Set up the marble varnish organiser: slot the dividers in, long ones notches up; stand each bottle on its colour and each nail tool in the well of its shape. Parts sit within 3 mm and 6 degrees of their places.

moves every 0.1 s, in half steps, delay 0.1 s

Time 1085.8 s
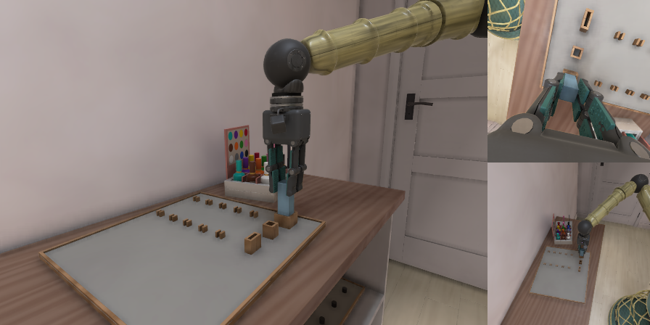C513 R520541380501600500420500560026e634454404

R500472500e506500499
R501454504e512496496
R504446512500498500500e518494496
R514446541e532508500
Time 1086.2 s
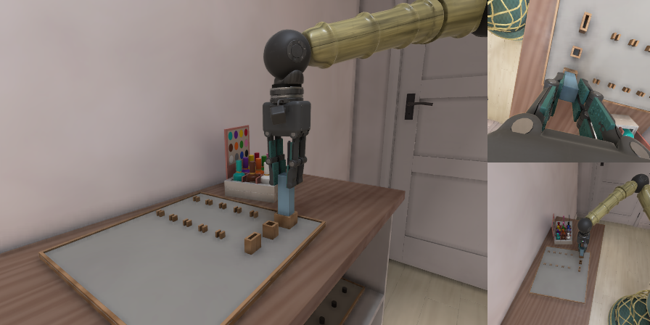C513 R520534381500600500420500560026e637453403

R524454571500496500500e543528504
R527464593500494500500e546542508
R524466602502494498500e536556513
R520466602502496498500e524546511
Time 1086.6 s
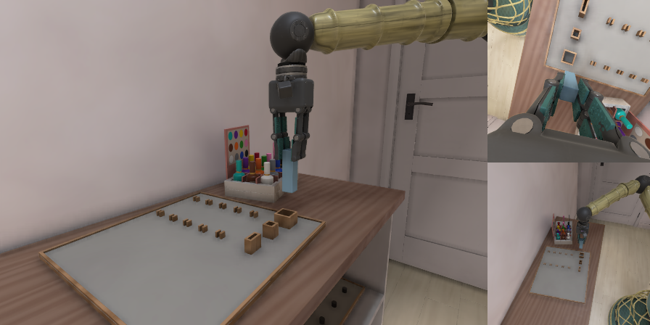C513 R525525397500600499418501557026e646462405

R517466607502496500500e515528506
R509466608502494500500e504508501
R503468609502494500500
R497468607504494499500
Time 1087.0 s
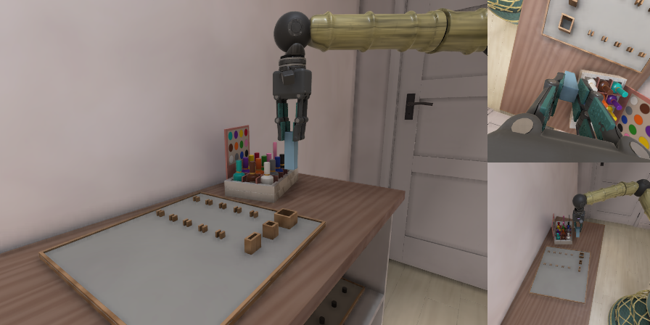C513 R529517420500600499416501554026e647465406

R493466606504494499500
R485464607502494500500
R478466604502494500500e447468499
R472468603504494499500e437470499
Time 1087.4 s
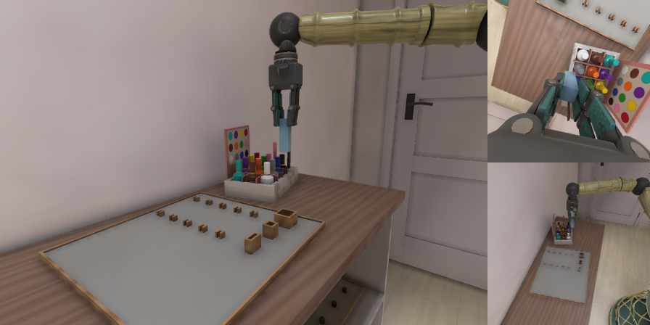C513 R527510443501600498414501550026e639459405

R468468603504494499500e426460494
R463474598502494500500e416460491
R458484593e412478494
R460512578504496501500e421498499
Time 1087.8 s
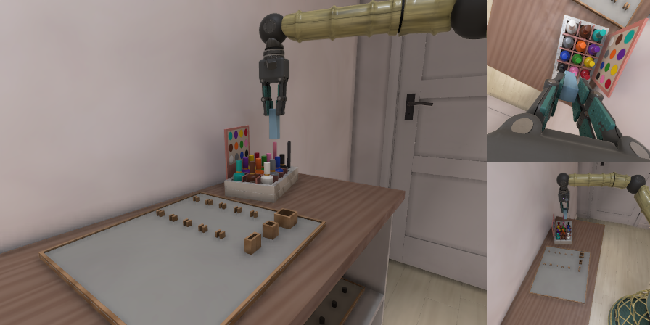C513 R521505465501600498412502547026e622452405

R464538564504496501500e434510503
R474566546e453524509
R480586531502498500500e469532510
R488588518
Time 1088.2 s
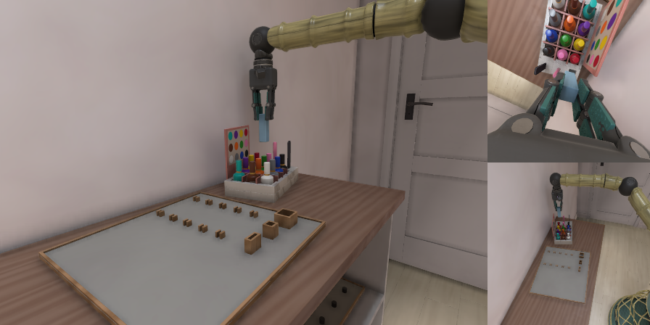C513 R515514477501600499411501545026e610457406

R493576507
R498550500
R499530496
R499510496
